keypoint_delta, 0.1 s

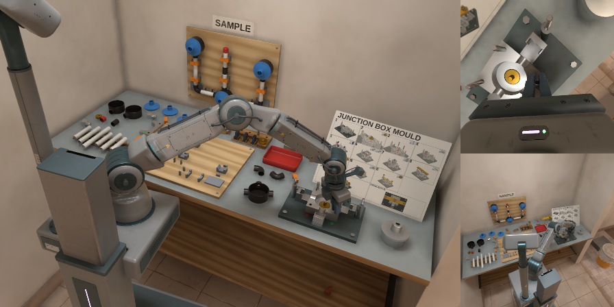R 408 953 1016, 23 97 7, 34 -1 -94, 9. Base. Camera 1868, 2 58 81, 100 -4 0

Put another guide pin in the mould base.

R500500500497500509503500490 B500500500
